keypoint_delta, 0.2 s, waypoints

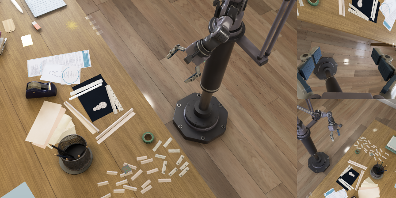R 124 1067 793, -56 83 -2, -60 -39 69, 106. Camera 2051, 1 85 52, 100 -1 0

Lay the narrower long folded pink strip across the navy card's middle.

R500500500476484528524516472
